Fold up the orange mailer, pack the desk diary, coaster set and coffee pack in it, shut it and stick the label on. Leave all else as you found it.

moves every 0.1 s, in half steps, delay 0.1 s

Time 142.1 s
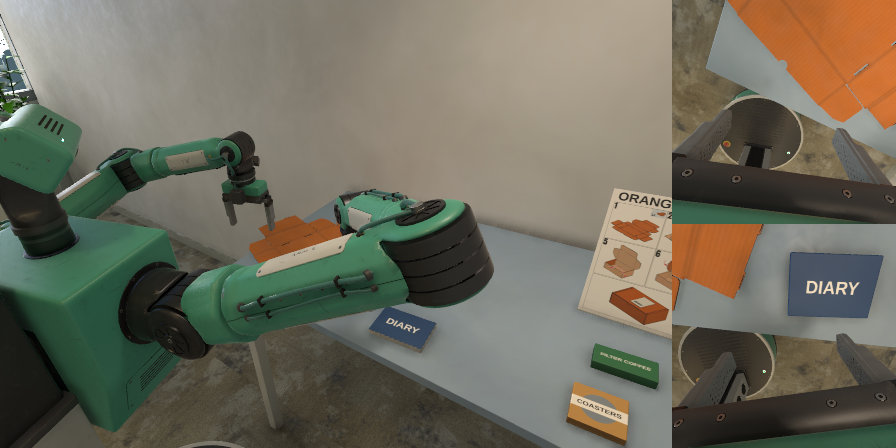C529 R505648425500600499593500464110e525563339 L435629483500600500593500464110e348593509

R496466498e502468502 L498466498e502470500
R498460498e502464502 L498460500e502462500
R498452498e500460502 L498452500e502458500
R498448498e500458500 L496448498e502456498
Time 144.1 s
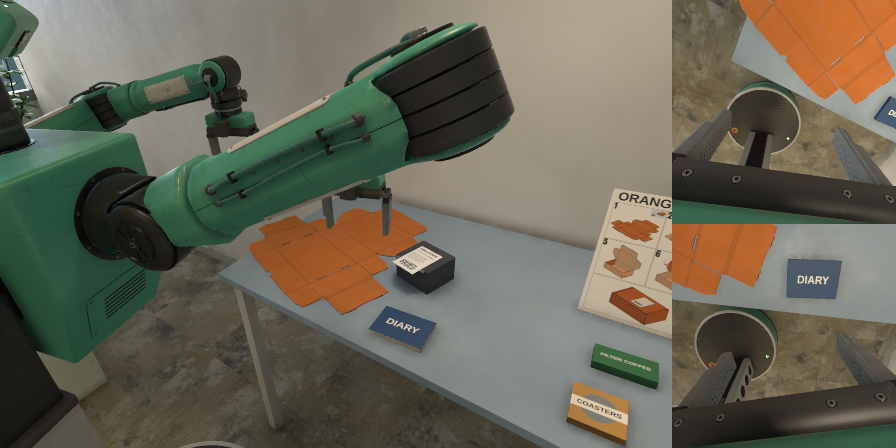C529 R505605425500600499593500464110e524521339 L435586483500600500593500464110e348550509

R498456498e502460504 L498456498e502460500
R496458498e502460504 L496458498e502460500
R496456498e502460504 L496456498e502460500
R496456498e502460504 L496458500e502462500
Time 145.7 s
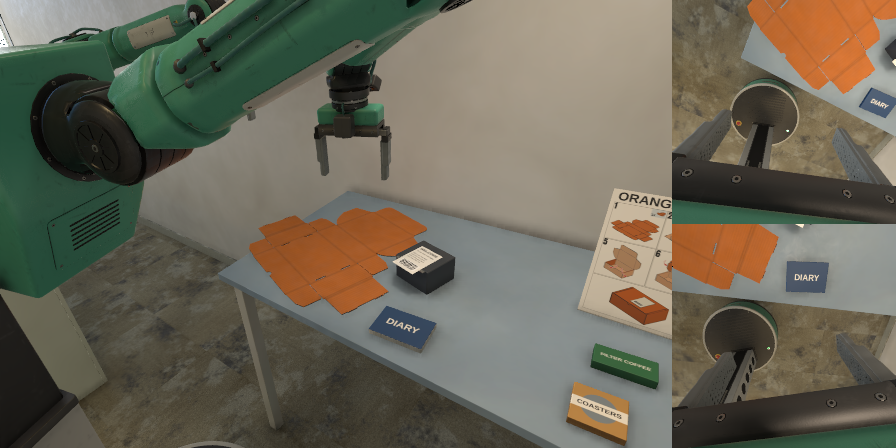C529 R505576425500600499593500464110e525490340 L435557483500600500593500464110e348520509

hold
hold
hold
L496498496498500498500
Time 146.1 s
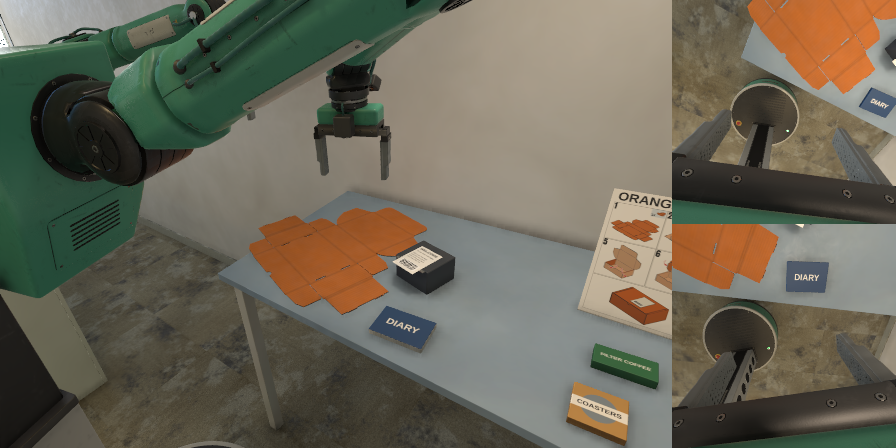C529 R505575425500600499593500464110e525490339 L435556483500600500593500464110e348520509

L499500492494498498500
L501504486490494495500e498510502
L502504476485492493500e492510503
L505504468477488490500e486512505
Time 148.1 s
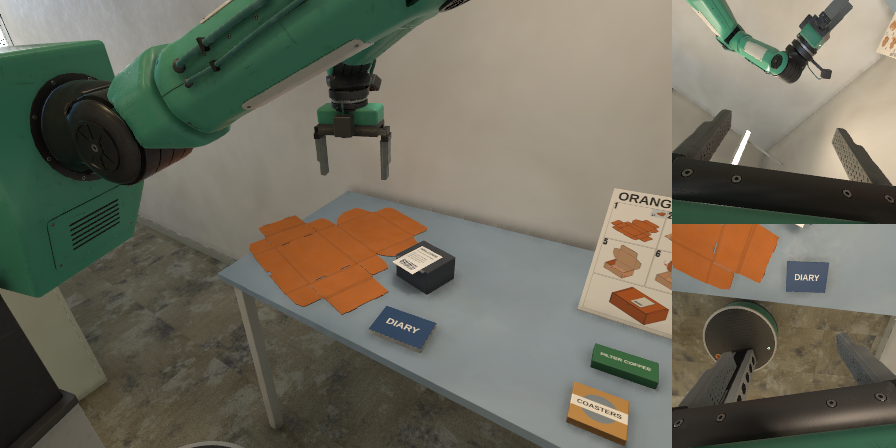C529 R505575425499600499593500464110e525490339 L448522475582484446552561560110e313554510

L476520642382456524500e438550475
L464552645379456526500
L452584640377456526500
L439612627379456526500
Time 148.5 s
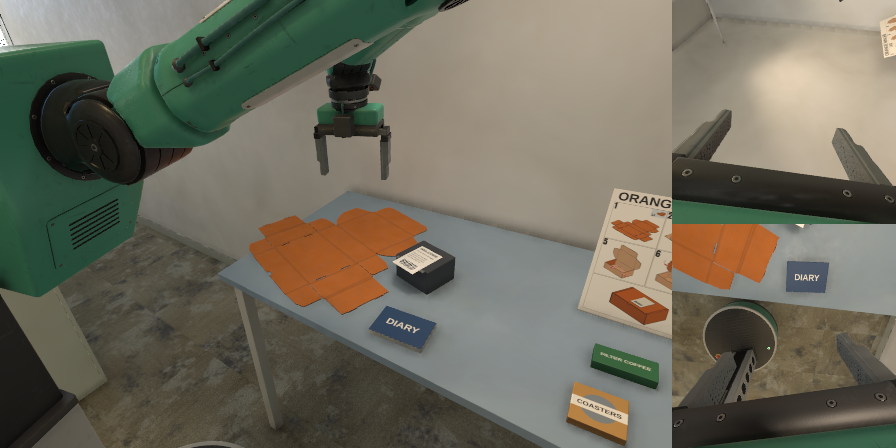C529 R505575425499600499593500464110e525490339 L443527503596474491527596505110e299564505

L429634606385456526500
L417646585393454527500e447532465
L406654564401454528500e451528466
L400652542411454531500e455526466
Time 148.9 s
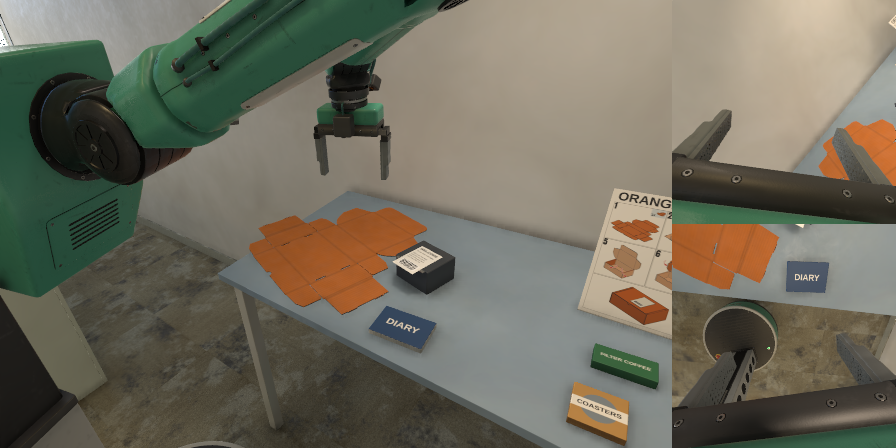C529 R505575425499600499593500464110e525490339 L426560529592512538521566428110e286571497

L394642525421454531500e462522469
L391630511431456532500e466522469
L390618499441460535500e474524472
L390604491449464536500e478522472
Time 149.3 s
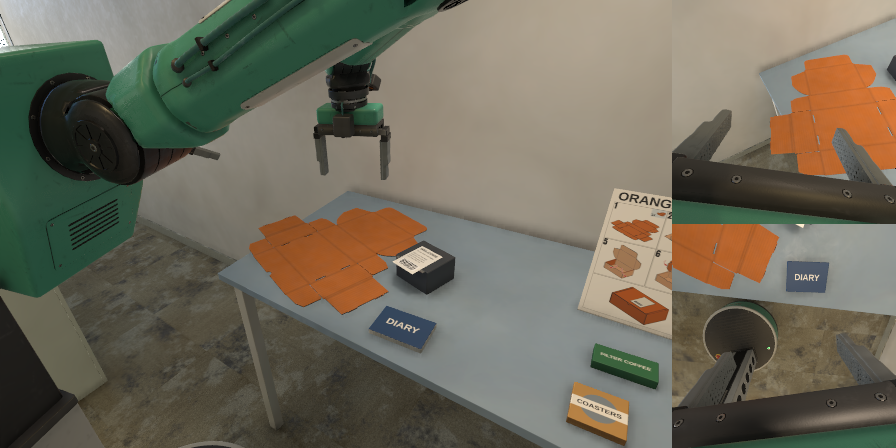C529 R505575425500600499593500464110e525490339 L403590534569557545539524411110e277577490

L393588483455468534500e480520474
L394574477459470535500e482520474
L398564469461472533500e486518477
L405554466465476531500e488516479
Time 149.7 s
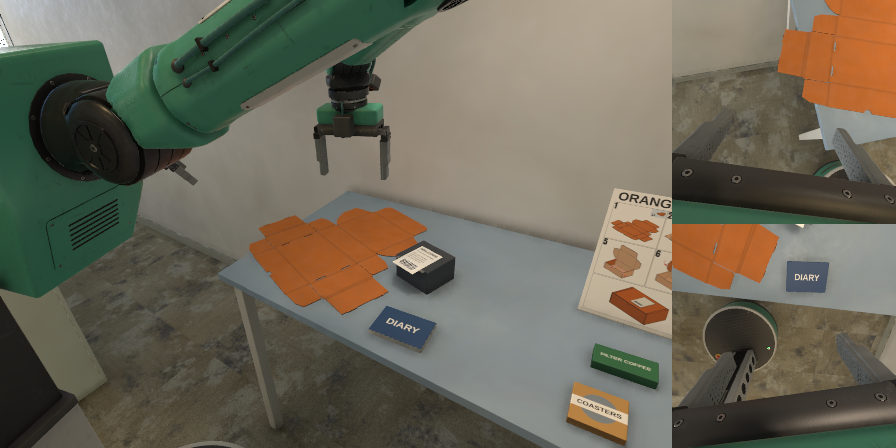C529 R505575425500600499593500464110e525490339 L380609530541585534556506417110e271581483

L413544465469480530500e490514481
L419534463472484528500e491512483
L427526464474486524500e491512483
L435518466478486522500e493510485
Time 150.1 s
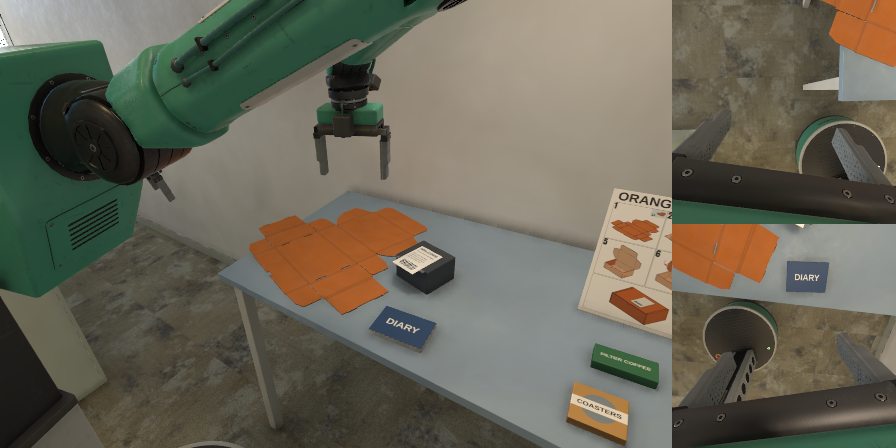C529 R505575425500600499593500464110e525490339 L362619522518597517566501425110e267584478

L444512471480490518500e495508490
L454510474483492517500e497506492
L462506479487494513500e499506494
L473504484491496509500e499504494
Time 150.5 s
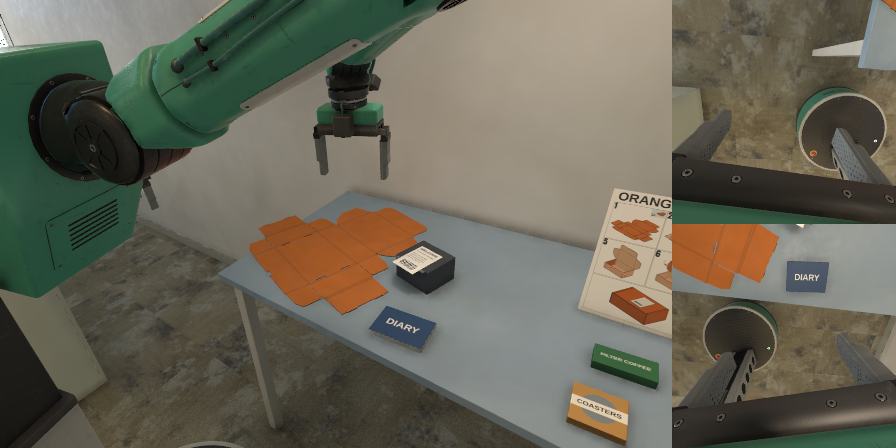C529 R505575425500600499593500464110e525490339 L350622516504600504572500431110e265586475

L483502489496496506500e500504496
L491498493498498504500
hold
hold
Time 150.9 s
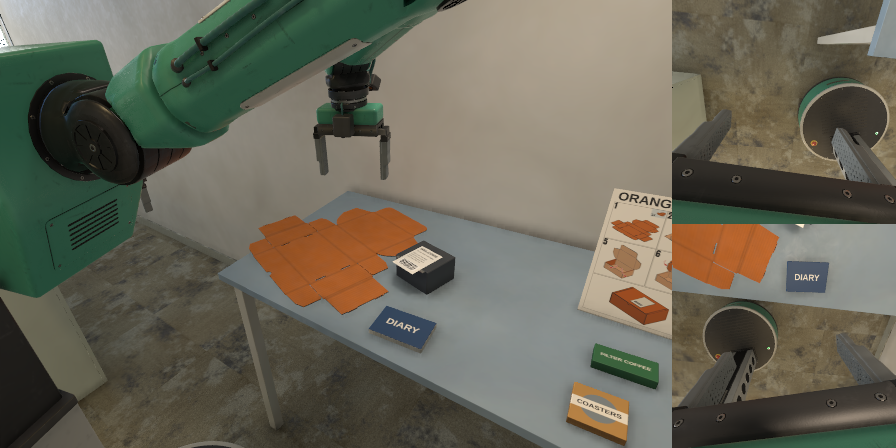C529 R505575425500600499593500464110e525490340 L347622514500600500573500432110e264586474

hold
hold
hold
L498498498
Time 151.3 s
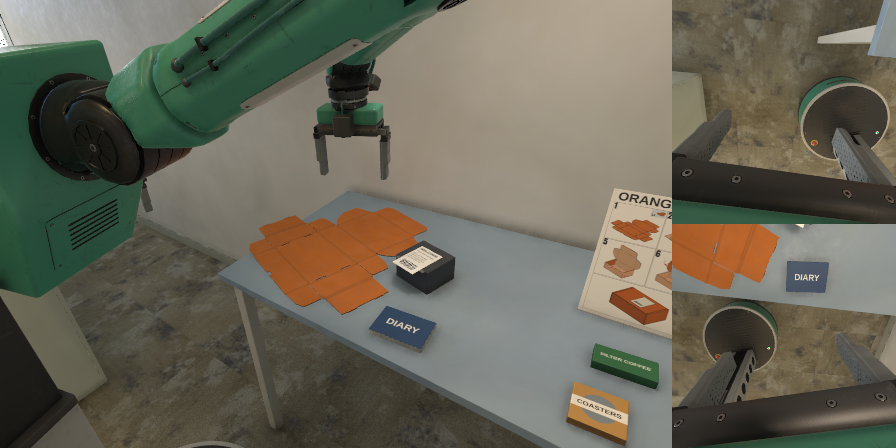C529 R505575425500600499593500464110e525490340 L347622514500600500573500432110e265586474

L496498498
hold
hold
hold
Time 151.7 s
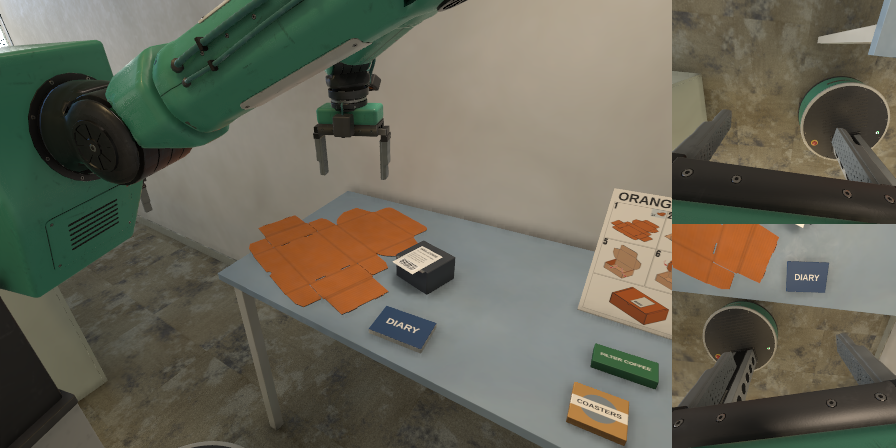C529 R505575425500600499593500464110e525490340 L347622514500600500573500432110e264586474

hold
R498500496500502500500
R500504496500504502500e506514499
R502510494502506502500e508524495
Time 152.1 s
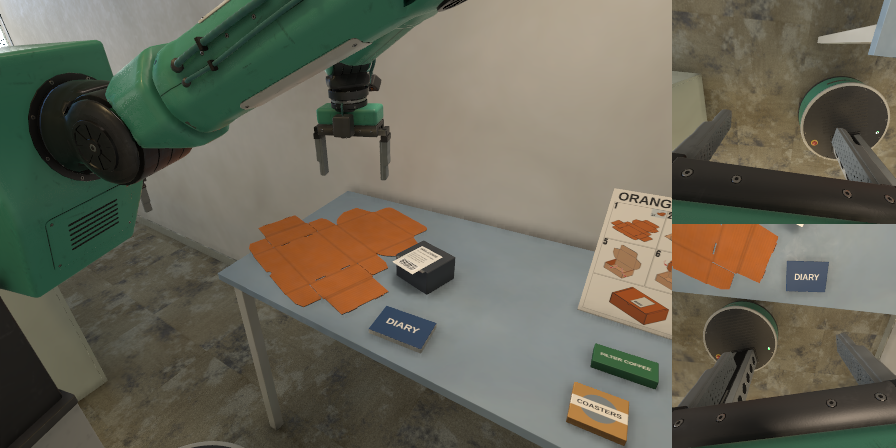C529 R505575425500600499593500463110e525490339 L347622514500600500573500432110e264586474

R502514494502510504500e511530493 L500498498
R503518492502512504500e511536491
R501526492499514506500e515548491
R499530492499516508500e517558491
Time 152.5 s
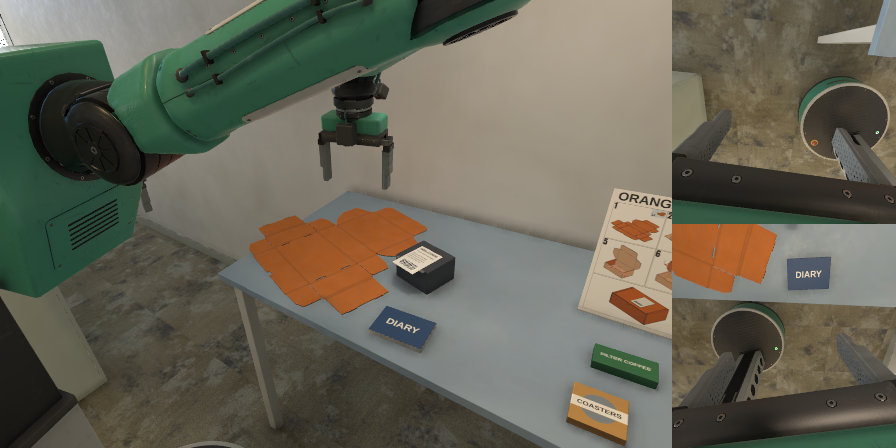C529 R506579424497600500590503457110e527496337 L347622514500600500573500432110e264586474

R497536494499518508500e517566491
R492542495499518510500e517574493
R488546499499518510500e516584497
R482550502497520510500e516592501
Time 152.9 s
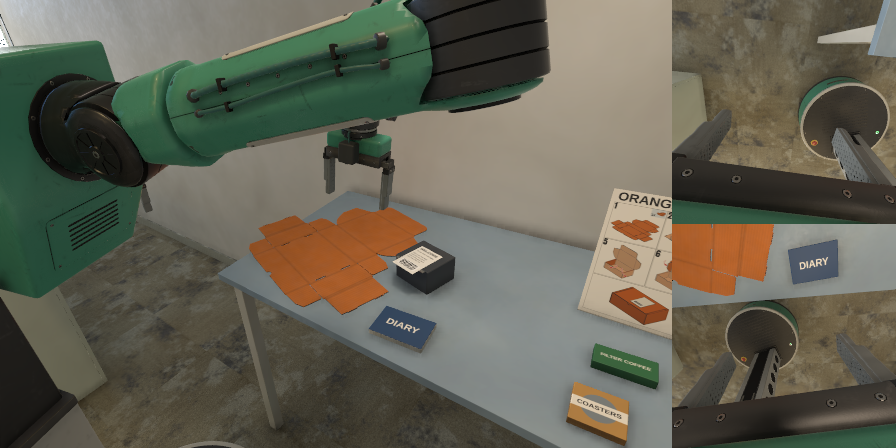C529 R505588424489599500582510444110e530510335 L347622514500600500573500432110e264586474

R473554506497520512500e513598511
R465558511495518514500e513608515
R456558518495516514500e508614527
R446560524495516512500e503612536
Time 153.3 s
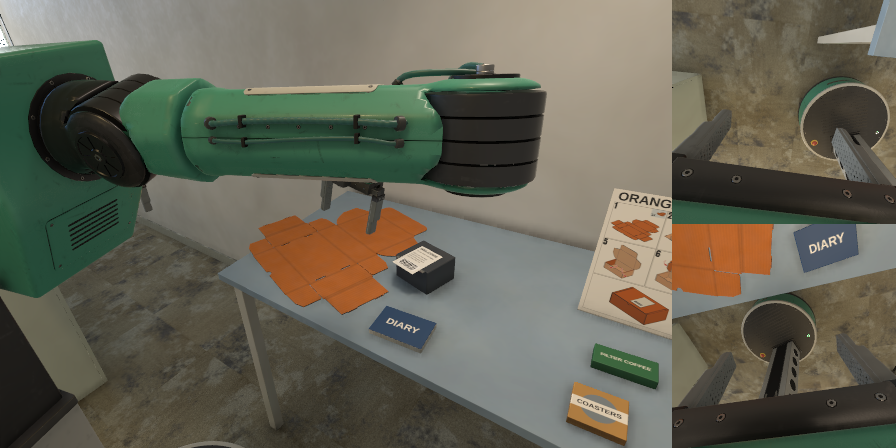C529 R499601426479598499572515432110e533530336 L347622514500600500573500432110e264586474

R435558529493512509500e500608548
R427554534493510509500e495606560
R420550539493508509500e488604569
R414546541491506507500e483598579
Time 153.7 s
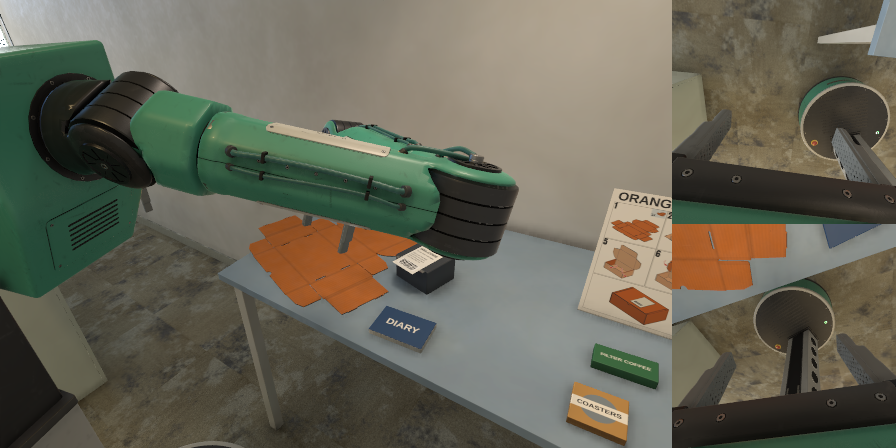C529 R486613432472596497565517425110e533554346 L347622514500600500573500432110e264586474

R408540544492504505500e480586589
R402532546494502501500e476578594
R400524544494500499500e470570600
R398518542494498498500e463560603
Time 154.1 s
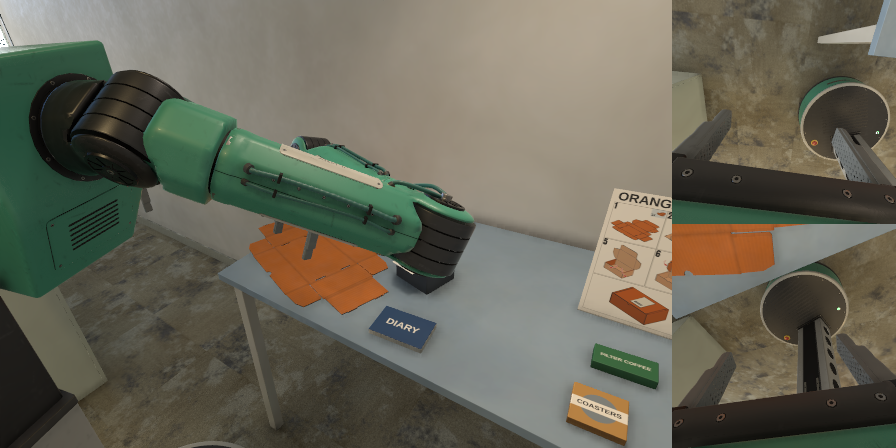C529 R464623443468594491561513422110e529573365 L347622514500600500573500432110e264586474

R398514540496496496500e459550607
R401508536499494492500e457540607
R403502532501494490500e453530606
R407498530503494488500e451520602
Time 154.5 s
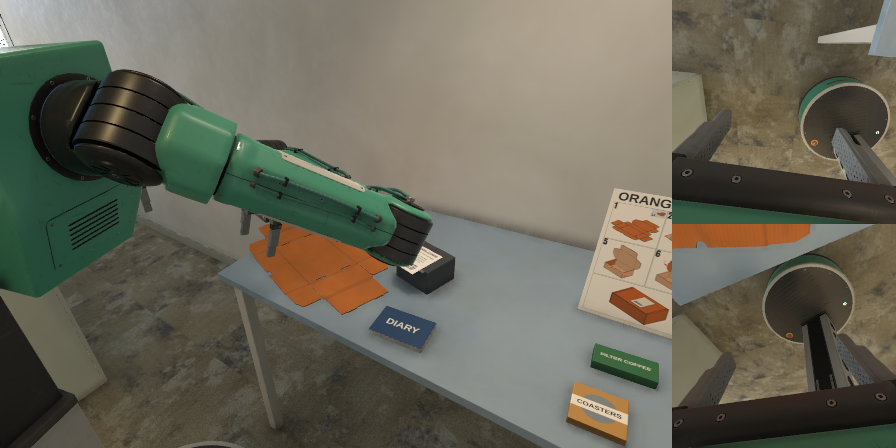C529 R441626452473596487565508424110e520585389 L347622514500600500573500432110e264586474

R414496525503494488500e450512596
R420494521505494488500e450504590
R426492518507494487500e451500584
R435490515507494487500e451496576
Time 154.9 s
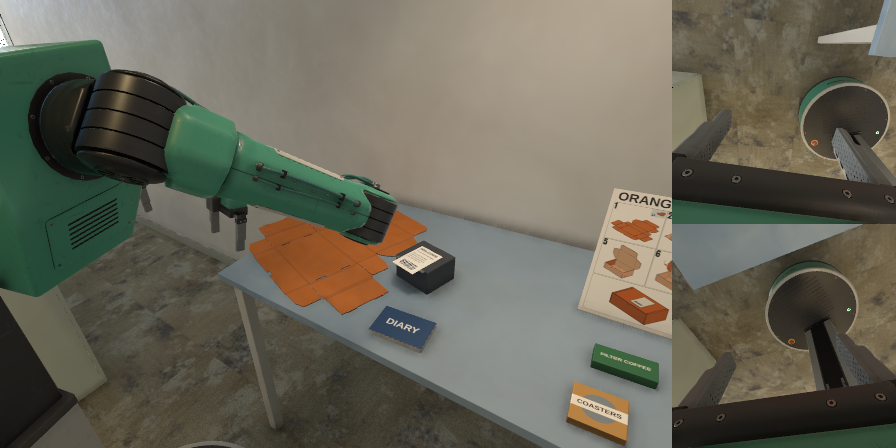C529 R423625458483598489569504427110e509588410 L347622514500600500573500432110e264586474

R441490511509494489500e454492566
R449490508509496489500e457488561
R457490506509496489500e461488553
R463492505507496491500e466488543
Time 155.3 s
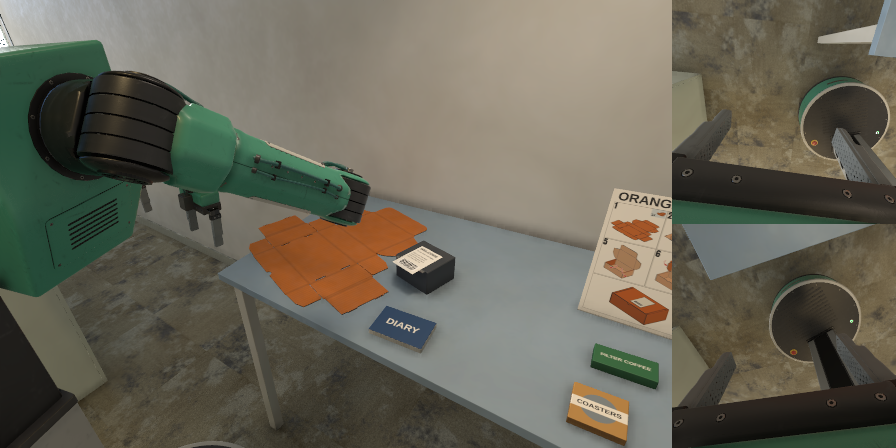C529 R410623461494600495572501430110e498586426 L347622514500600500573500432110e264586474

R470494503507498493500e471488536
R478494500506498495500e478490526
R486494499504498496500e484492519
R492496499
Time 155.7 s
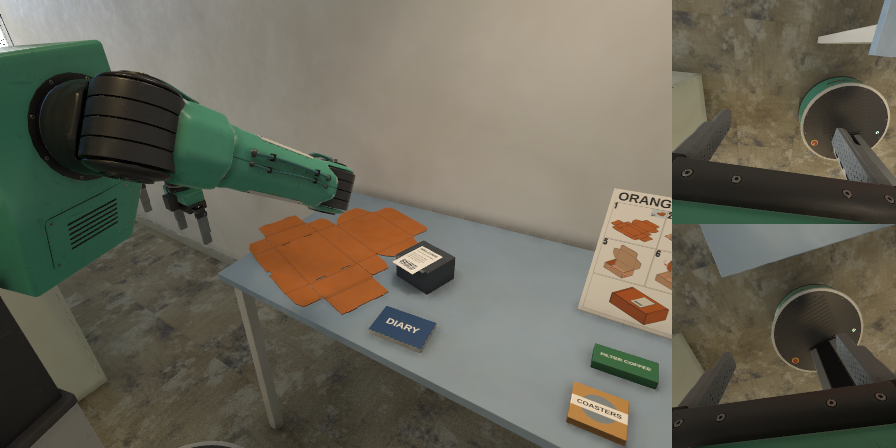C529 R404622462499600499573500432110e491584434 L346622514500600500573500432110e264586474

R496498498
hold
hold
hold
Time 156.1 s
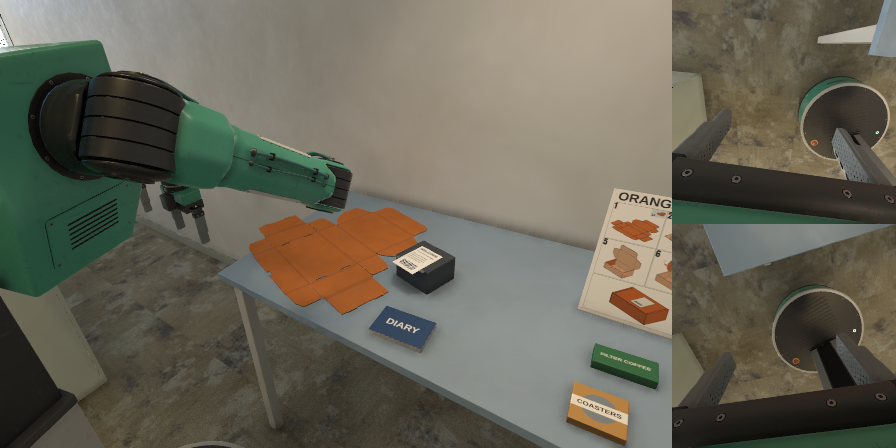C529 R403622462500600500573500432110e490584435 L347622514500600500573500432110e264586474

R502498498
hold
R502496496
hold
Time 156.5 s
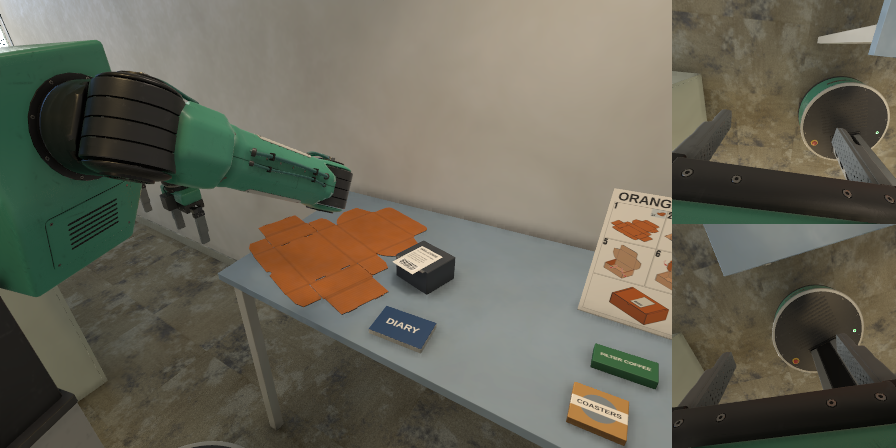C529 R403622462500600500573500432110e490584435 L347622514500600500573500432110e264586474

R502498496
hold
hold
B501499499
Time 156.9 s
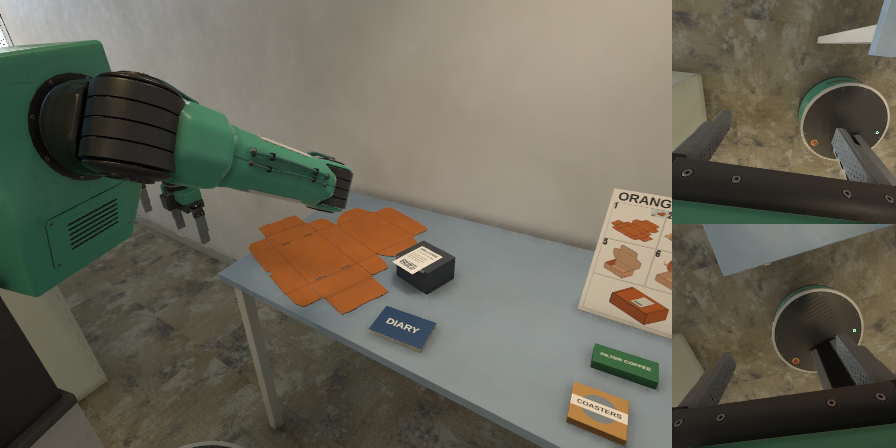C529 R403622462500600500573500432110e490584435 L347622514500600500573500432110e264586474

B507493493
B517484483
R510500501500500500500 B527475473
B534468465
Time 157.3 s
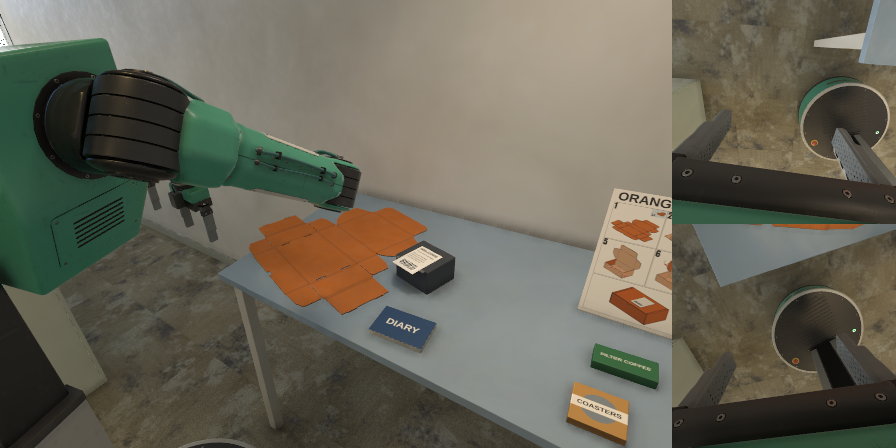C529 R408621463500600500572500430110e496583434 L353622516501600500572500430110e272586479

B540462460
B542459457
B541460457
B538463460
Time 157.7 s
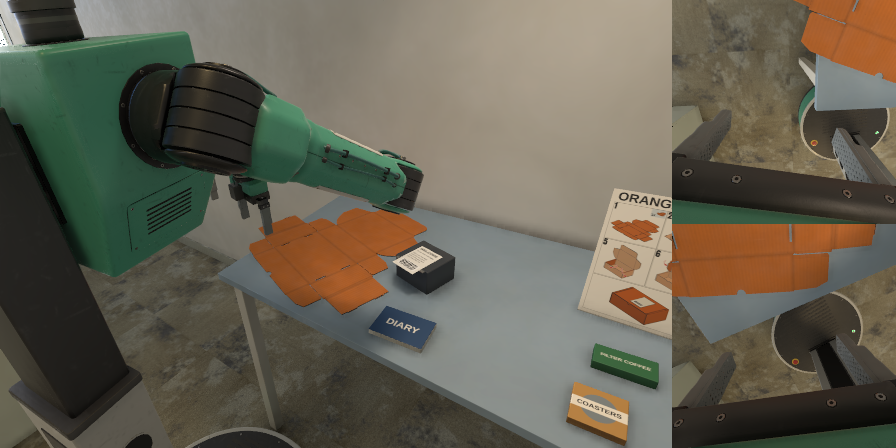C529 R446622469500600499561500421110e524583429 L399622529500600500561500421110e306586500

R495498494 B534468465
B526476473
B516485483
hold
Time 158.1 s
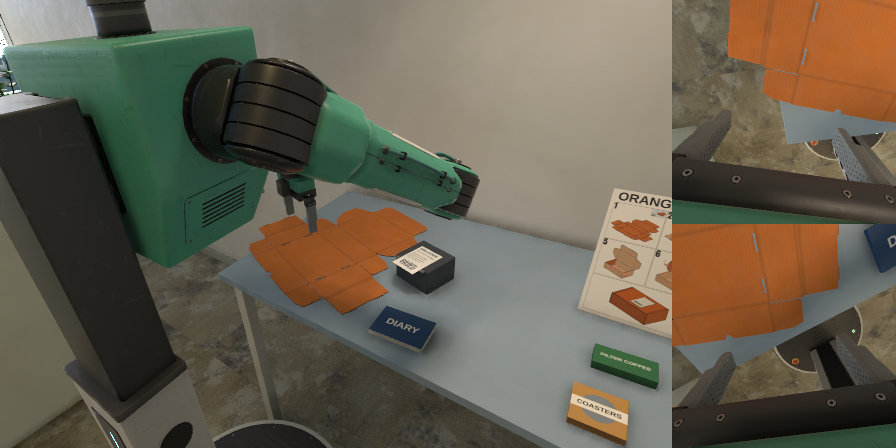C529 R472622468499600500553500416110e547584421 L431622533499600500554500416110e338586514

hold
hold
hold
hold
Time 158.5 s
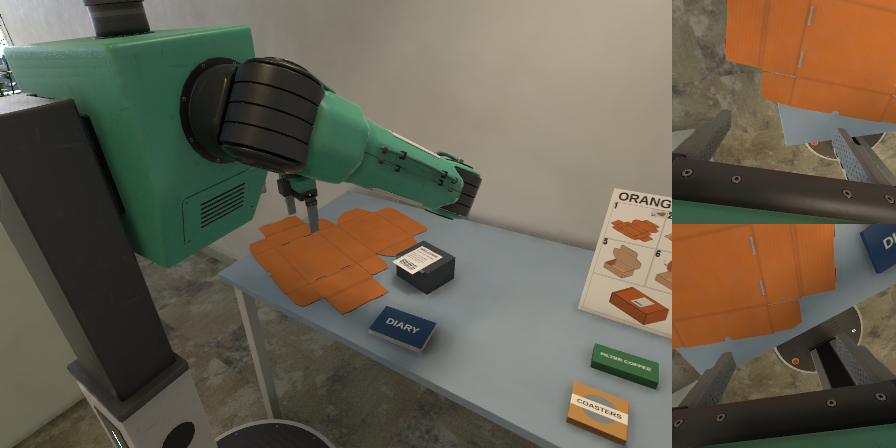C529 R471622468500600500553500415110e549584420 L430622533500600500553500415110e341586516

hold
hold
hold
hold
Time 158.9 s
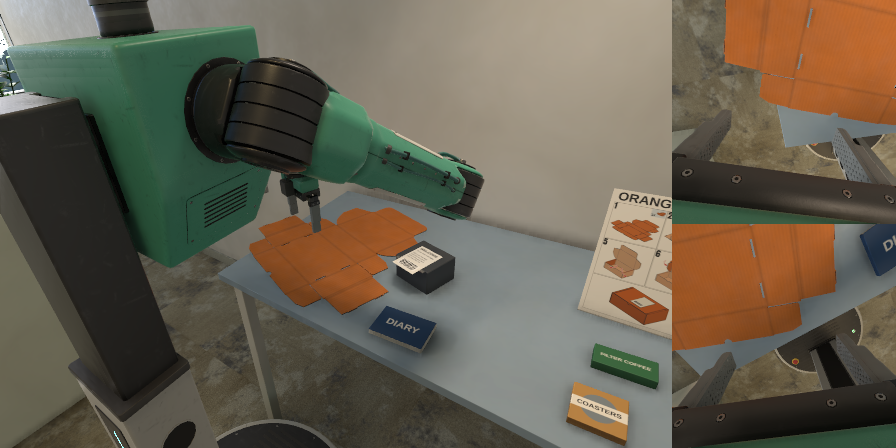C529 R473622468500600500553500415110e550583420 L432622533500600500553500415110e342586516

hold
R502530498 L502530498
R502562498 L502560496
R500574498 L500572496
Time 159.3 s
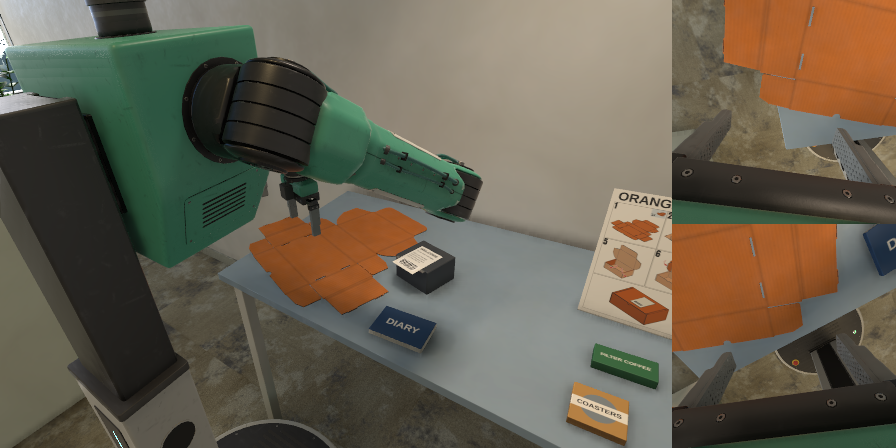C529 R472627468500600499553500415110e549584419 L431627533500600500553500415110e341587515

R500566498 L500564498
R500540496 L498538496
L500510496
R500500498
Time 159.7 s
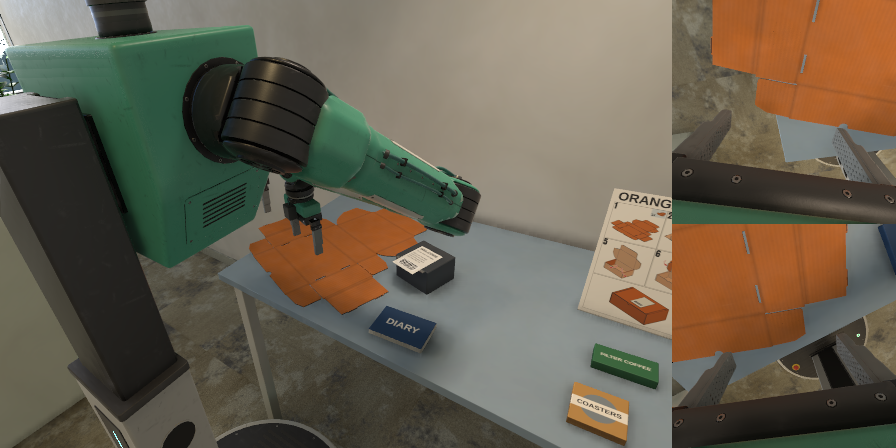C529 R472638468500600499553500415110e548590415 L431638533500600500553500415110e341590512

L500498498
hold
hold
L502496496
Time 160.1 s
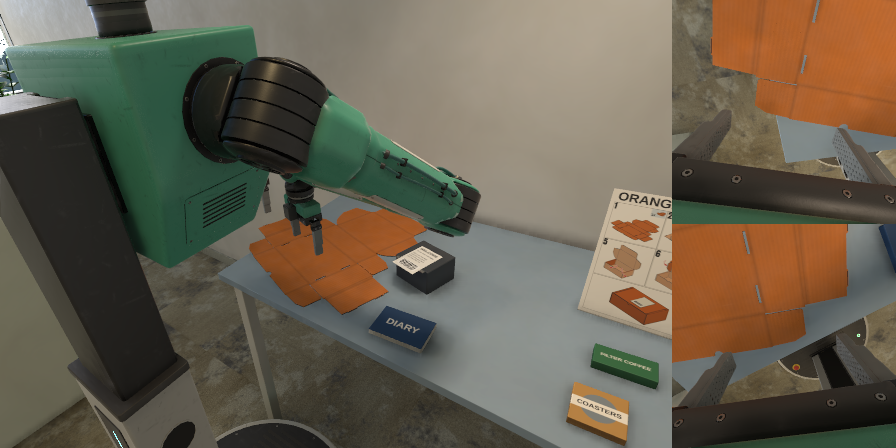C529 R472638468500600500553500415110e548590415 L431638533500600500553500415110e340590512

hold
hold
hold
R489542493e490514495 L492542495
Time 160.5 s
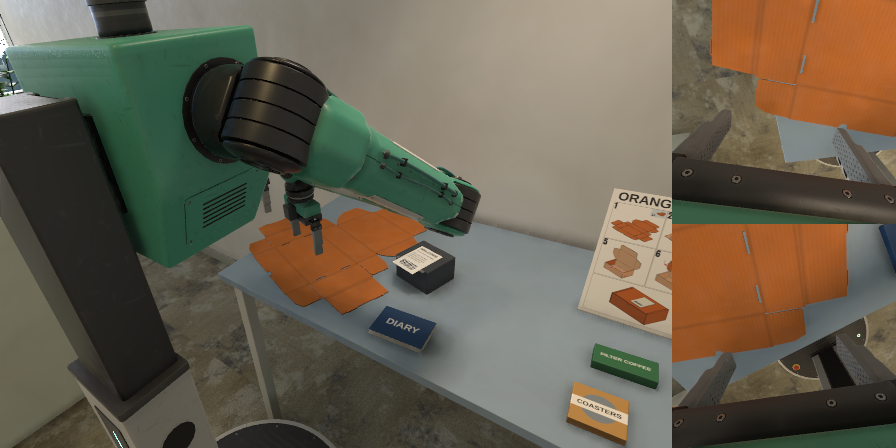C529 R472638468500600500553500415110e548590415 L432638533500600500553500415110e341590512

R477586488502502500500e477532488 L483586493500502500500
R471600488502504500500e471540486 L479602492500504500500
R473598488e469540485 L480598494
R481600490502502502500e472538480 L485600493498502498500
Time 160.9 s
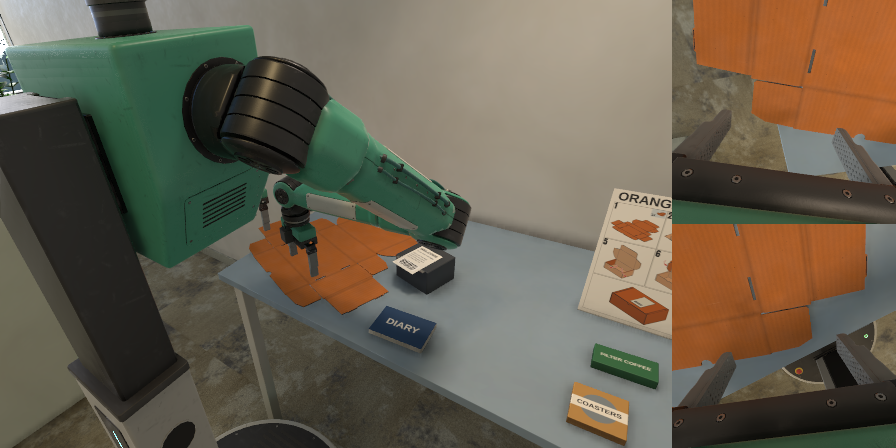C529 R468654467500600500552500414110e544596413 L429653533500600500552500415110e339593508

R487596493506502502500e476534476 L490594495496502498500
R495570494e485522483 L494566496
R500538496 L498538496
R500520498 L500520498
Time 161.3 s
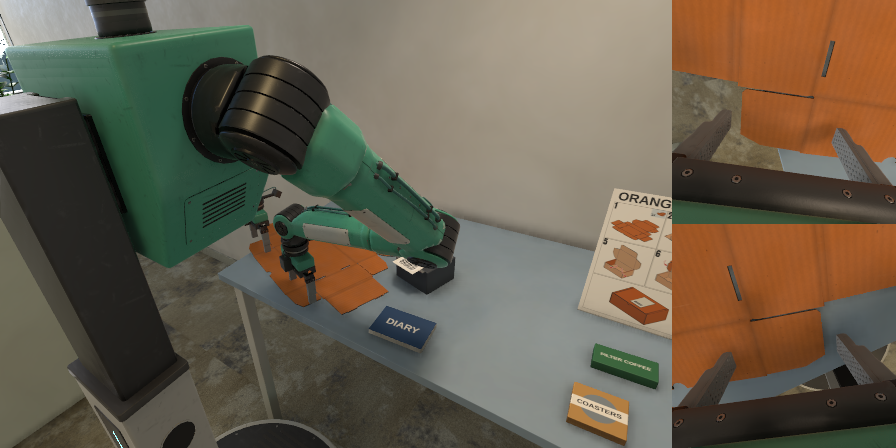C529 R465674466499600502551502414110e538603409 L426674532501600497551497414110e339598503

R500514498 L500512498
R500510498 L500510498
R500508498 L500508498
R500506498 L500508498
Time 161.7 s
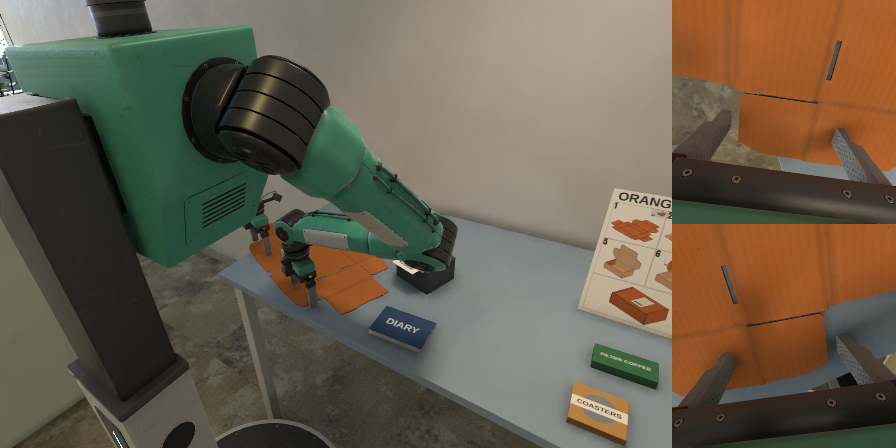C529 R465678466499600502551502414110e537604408 L426677532501600498551497414110e340599502

hold
hold
R502508498 L500510498
R500512498500500502495 L500512496504500502495
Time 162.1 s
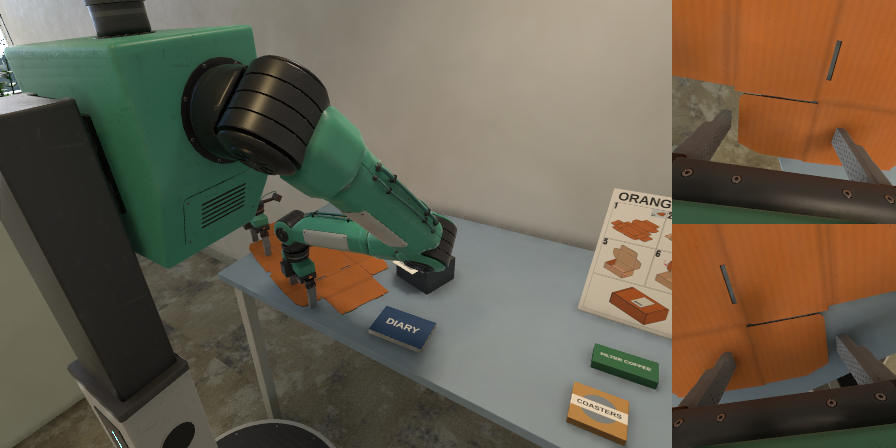C529 R465678466499600502551502414110e537604408 L426677532502600496551496414110e340600502

R500512502 L502512494
R498512504 L502512496504500502495
R498512504502500500495 L502512494
L500512496504500502495
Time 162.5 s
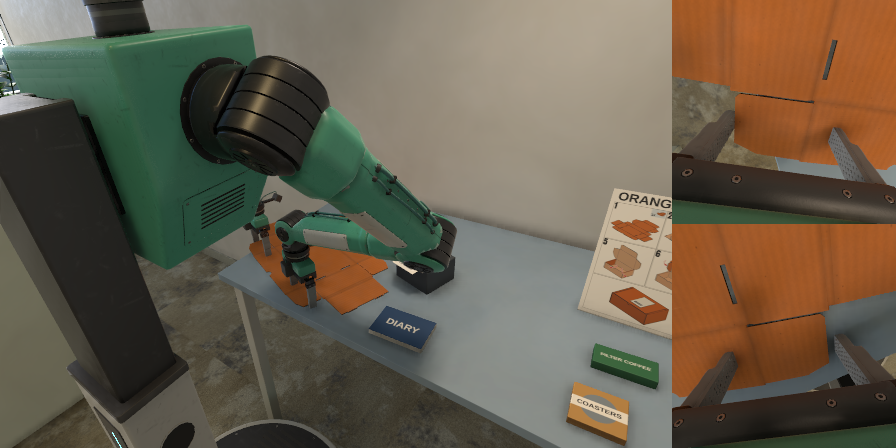C529 R464678466498600502551502414106e536604408 L427677531502600496551496414102e341600502

R498512504500500500495
hold
R500512500502500500495 L500512496
hold
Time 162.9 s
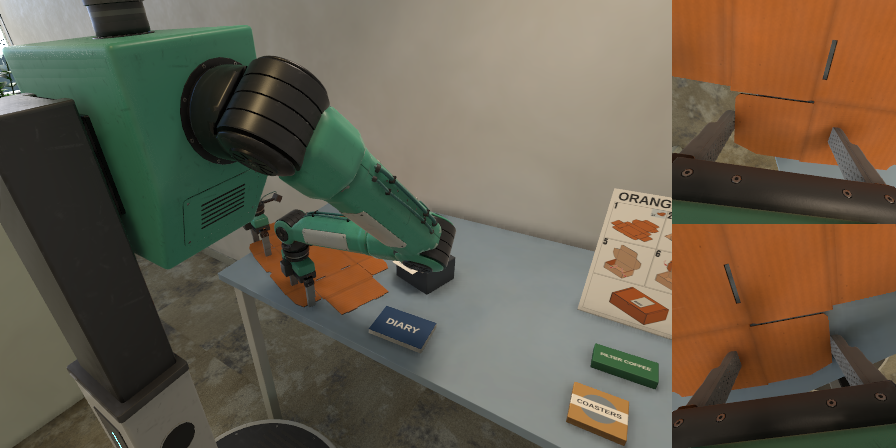C529 R464678466498600502551503414097e536604409 L427677531503600496551496414102e340600502

hold
R500512502500500500495
hold
hold
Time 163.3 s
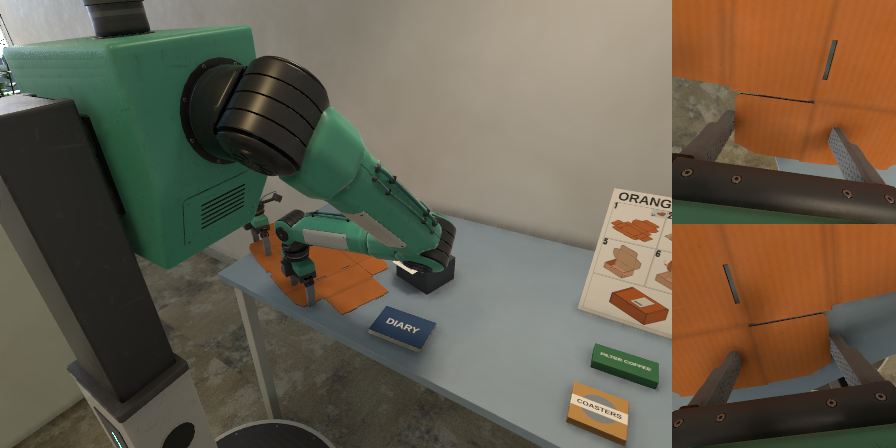C529 R464678466498600502551503414096e536604409 L427677531503600496551496414102e340600502

hold
hold
hold
R498512502498500498500
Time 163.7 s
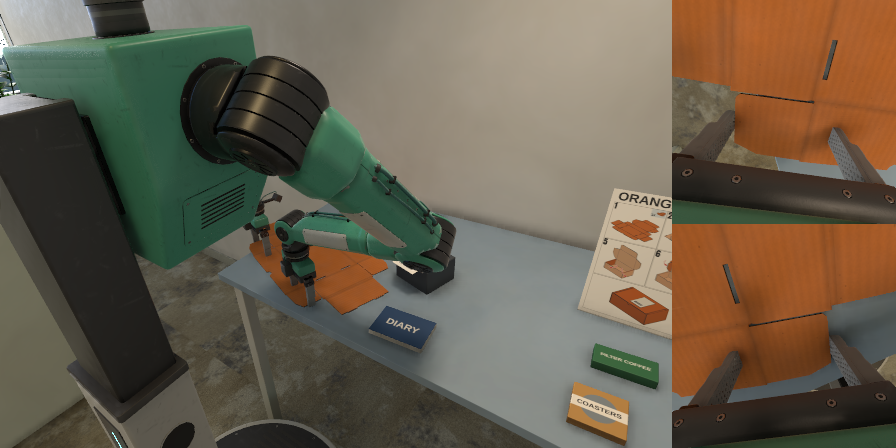C529 R464678466498600502551502414095e536604409 L427677531503600496551496414102e340600502

R500508500489500493500 L502514496506500504500
R500502500477500486500 L502514496508500505500
R498498500469500481500 L502516496508500505500
R498496502468500479500e455492560
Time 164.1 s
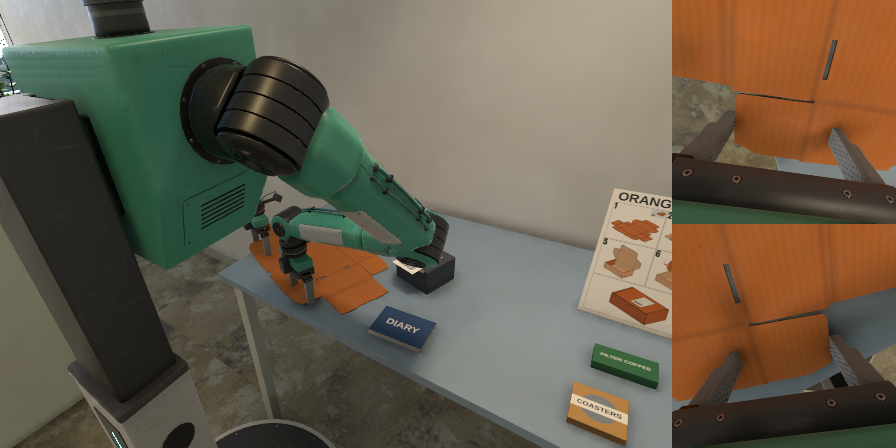C529 R464677466504600492551491414095e534604412 L427677531502600498551497414101e341600502

R496496504467500481505
R496498506467500481500
R496498506469500481505
R496496506475500486500
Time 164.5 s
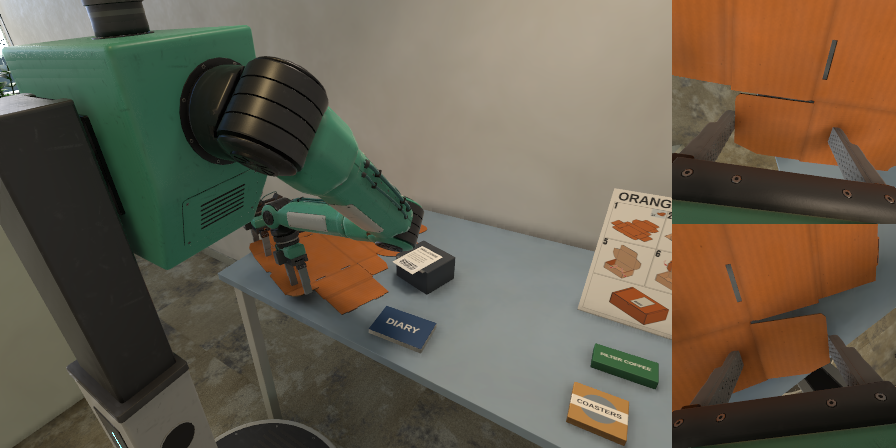C529 R464673467518593470548465420093e524602424 L427677531501600498551497414101e341600502

R502490496496500498505 L502516496
R509482485517500511513
R512490479529500518500
R512508481533500519500e561500445
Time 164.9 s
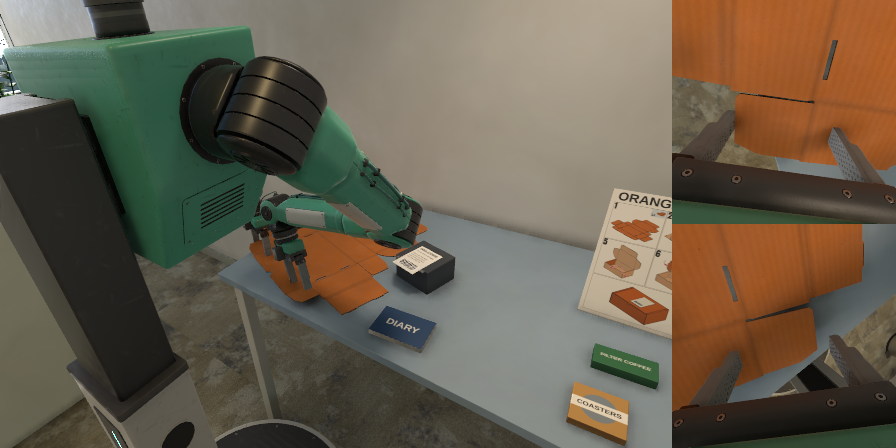C529 R464670466517594471548467419104e524602425 L427677531502600497550497414101e341600502

R507520489533500519500
R502524498533500519500
R498524504532500521500
R495518508533500519500
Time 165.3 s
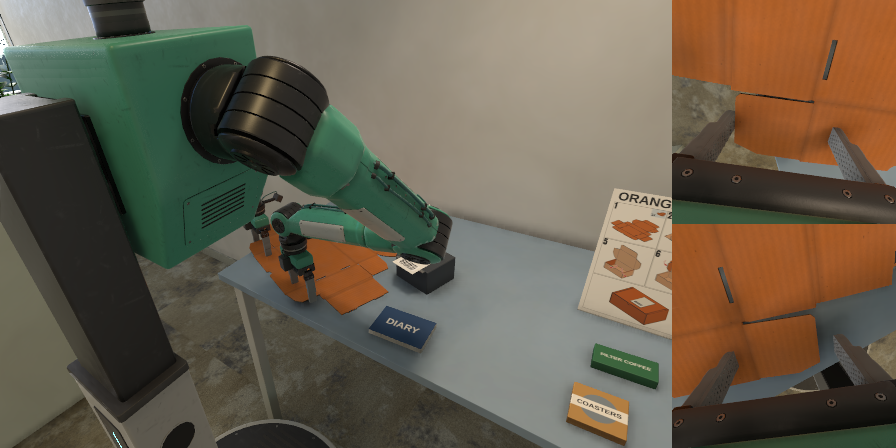C529 R465674464503600496551495414104e536603413 L427677531501600498550497414101e341600502

R491508515525500514500
R486496521515500509500
R488476521510500505500
R488458519506500502500e505488516
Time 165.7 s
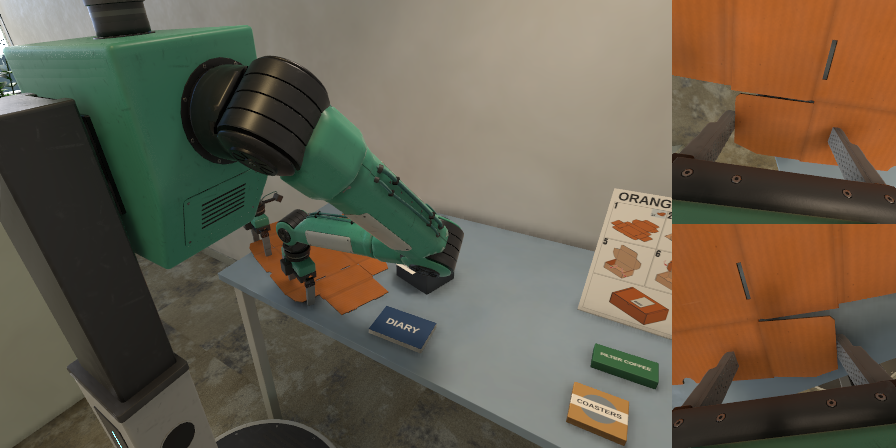C529 R463675468493599512550513415105e539604405 L427677531501600498550497414101e341600502

R481450535e497484534
R472452550502500502500e482488547
R462462567e467492557
R458478575e455496560
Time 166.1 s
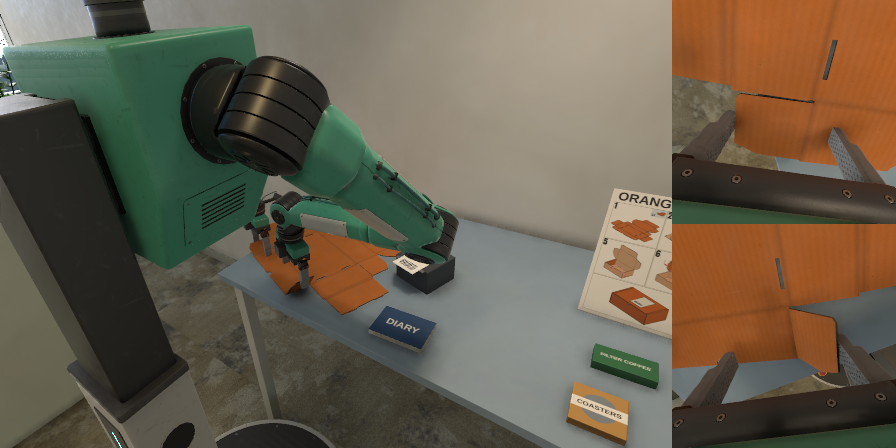C529 R459665475492599513551515415104e538602411 L427677531501600498550498414101e341600502

R456498575e445498558
R460522567e442502547
R470540552500500500500
R479548536
